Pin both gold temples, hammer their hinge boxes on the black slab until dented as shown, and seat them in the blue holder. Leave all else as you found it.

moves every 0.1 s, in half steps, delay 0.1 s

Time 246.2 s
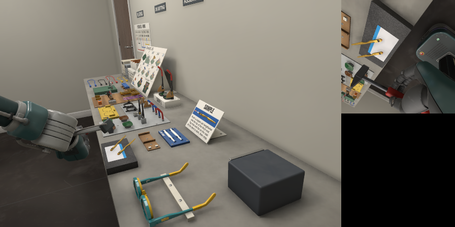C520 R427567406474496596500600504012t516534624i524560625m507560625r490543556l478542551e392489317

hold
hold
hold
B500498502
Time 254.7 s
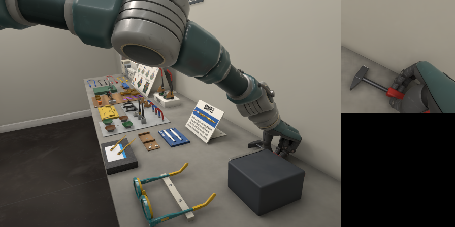C520 R568591397498599511596499528015t515531624i524560625m506561625r490543556l478542551e491499340

Rt500499500i500503500m500503500
Rt500495500i500506500m500507501r500499501l500499501
Rt500494500m500508501r500500503
R496490499m500507501r500499504l501498505
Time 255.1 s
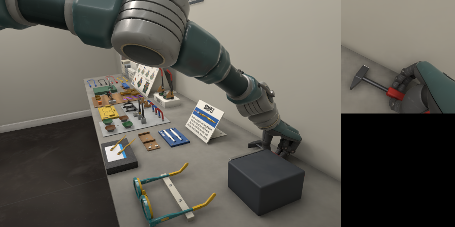C520 R568591397498599511596499528024t515527624i524566625m506565624r490542557l478541552e491499340

R494482499m500506501r500498507l500499503
R492470501t501500500m500502501l501499505
R488458500t500499500i500502500r500499505l501499504
R476446500t500499500m500499500r500500502l501499504
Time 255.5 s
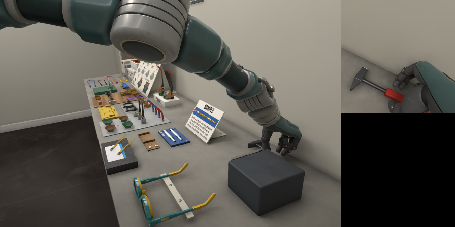C520 R568586397498599511596499528029t515525624i524567625m506570626r490540565l479539557e491496337

R464440498500500498500t500497500i500504500m500501499r500500501l500500502
R446440498504500488500t500497500l500500501
R430444497507500481500t500497500i500503500m500502500
R417450497508500473500t500496500i500504500m500504500
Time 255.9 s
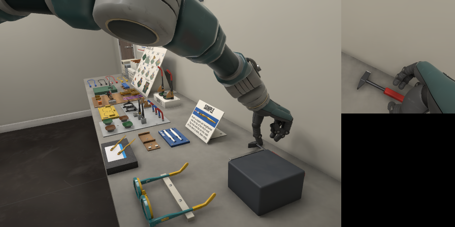C520 R558574397505599513596491527035t515522624i524572625m506571625r490540566l479539559e488488324

R413454498511500467500t500499500i500501500m500502500
R409454502514500464500t500494500i500506500m500506500
R405454501514498462500t500499500i500501500m500501500
R413458500513498466500t500494500i500506500m500505500
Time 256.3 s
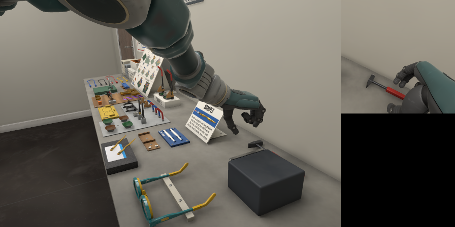C520 R540564397530593521590465526044t515518624i524576625m506576625r490540566l479539559e484483313

R429466501510500473500
R457480501507500483500
R482494501
hold
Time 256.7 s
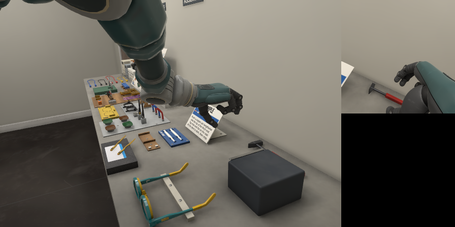C520 R531559397542587526584452524052t514514624i524580625m506580625r490540566l479539559e483481311

hold
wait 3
Rt501496501i499505501m499493498
Rt500487501i496514501m499476485
Rt500480500i494521500m499466465
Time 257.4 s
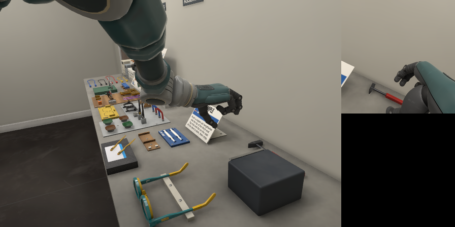C520 R531559397542587526584452524054t515511625i523584626m506575623r490540566l479539559e483481311

Rt500480498i494518498m500475458
Ri495510497m501490469
Rm501497488
Rm501499494
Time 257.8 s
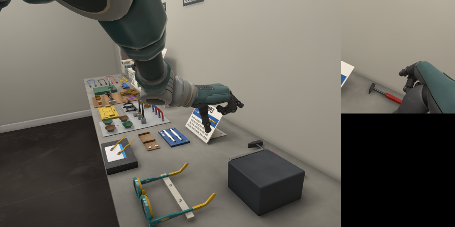C520 R531559397542587526584452524070t515489623i516603625m506544578r490540566l479539559e483481311

Rm500500497
R496496499
R496486499e498488498
R498470500e500472500
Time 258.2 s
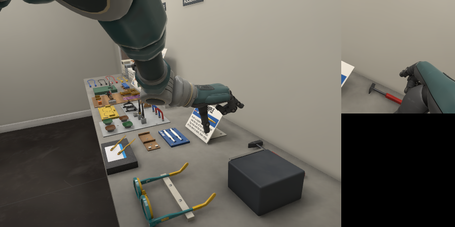C520 R531559397542587526585452524070t515488623i515602625m506543575r490540566l479539559e483481311

R498454500e498458498
R498444500e497452495
R496446499e497454495
R496456499e498458498
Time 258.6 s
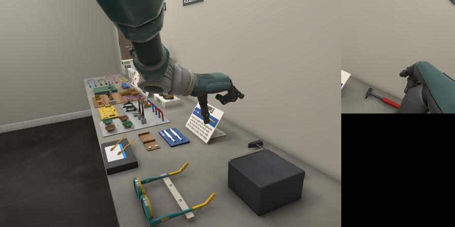C520 R531549397542587526584452524070t515488623i515602625m506543574r490540566l479539559e482471310

R496462499e500462500
R498464500e500462500
R498462500e500462500
R496468499e502464502
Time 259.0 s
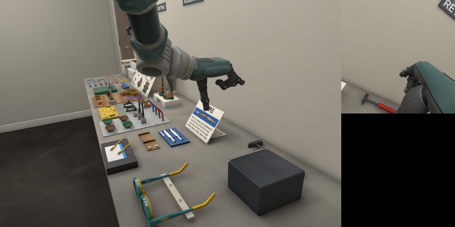C520 R531541397542587526585452524070t515488623i515602625m506543574r490540566l479539559e482463310

R496482499e503476505
hold
hold
hold
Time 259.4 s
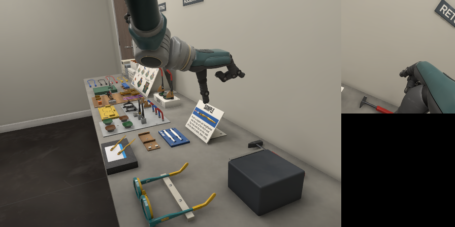C520 R531538397542587526584452524070t515488623i515602625m506543574r490540566l479539559e483461311

hold
B500501499
B502507494
B506520483
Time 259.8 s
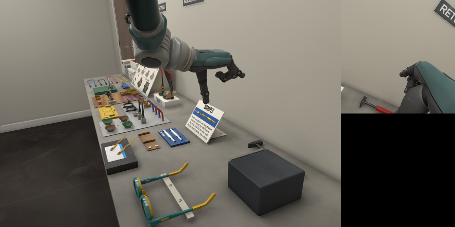C520 R531538397542587526585452523070t515488623i515602625m506543574r490540566l479539559e482460311

B511535470
B515547459
B518555452
B519558449
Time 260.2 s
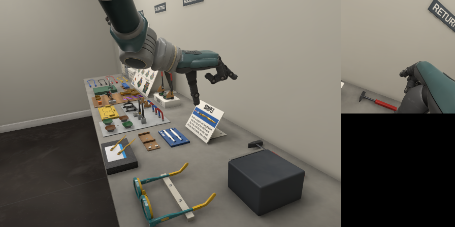C520 R521538394545587521587452514070t515488623i515602625m506543574r490540566l479539559e464461314

B518555450
B516548456
B512538466
B508525478
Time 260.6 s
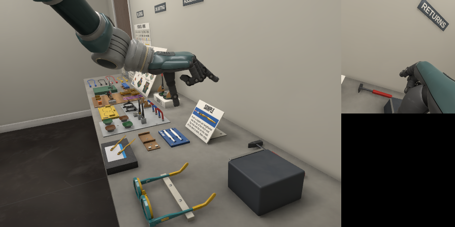C520 R511538391547587515588452503070t515488623i515602625m506543574r490540566l479539559e443460319

B503510490
hold
hold
hold
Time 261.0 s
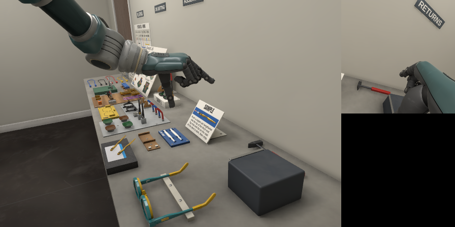C520 R510539390547587515588452501070t515488623i515602625m506543574r490540566l479539559e440460320

hold
hold
hold
hold
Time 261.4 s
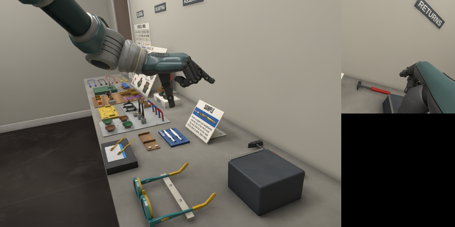C520 R509538391547587514588452501070t515488623i515602625m506543574r490540566l479539559e440460320

hold
hold
hold
R487506508494488497500t500504501i500496501
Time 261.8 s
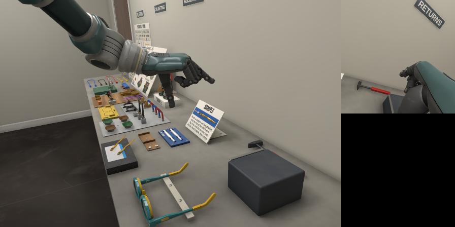C520 R510538390547587514588452501070t515488623i515602625m506543574r490540566l479539559e440460320

R475514514489474494500t500507501i500494500
R466522521481460489500t500511501i500490500
R459526526478450486500t500512499i500492498
R455530531476446486500t500511494i500490490
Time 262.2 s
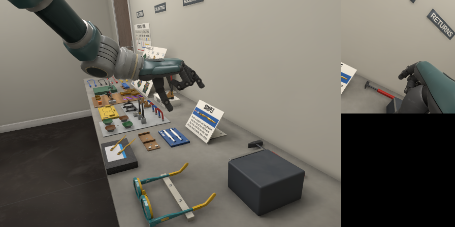C520 R504543395549586517580448530052t515500624i515591625m506543575r490540566l479539559e440460319

R457530528476448488500t500511488i501488483
R473518518485466492500t501511484i501490485
R487506506t501510488i501491492
Ri500497498
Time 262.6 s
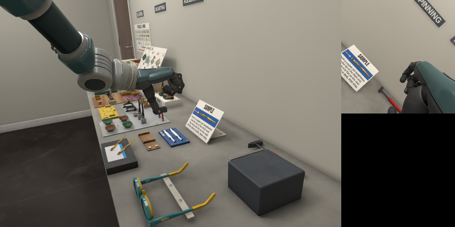C520 R498547398550585519567449554030t516515609i516576608m506543574r490540566l479539559e440461319

R498498502i500496500
Rt500502500i500499500
Rt500504499i500496499m500500499l500500499
Rt500502500i500499500m501500500l500500501
Rt500502499i500497499m500500499l501500500
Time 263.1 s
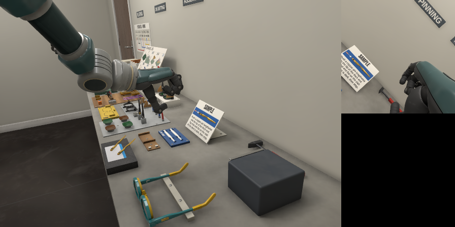C520 R498547398550585519567449554022t516520606i517572607m506544574r490540566l479539559e440461319

Rt501506499i501493498m500500497r500500498l500500498
Rt500499500i500499500m499500500r500500501l500500499
Rt500499501i499503501m500500501r500500501l500500501
Ri499505501m500500502
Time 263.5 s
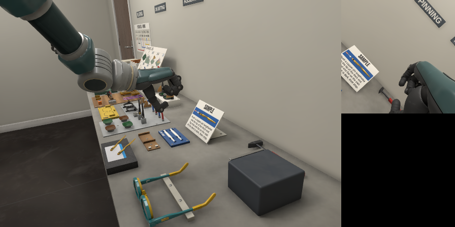C520 R498547398550585519567449554019t516523606i517568607m506543573r490540565l479539558e440461319

hold
Re500498500
Re500498500
Re500500498
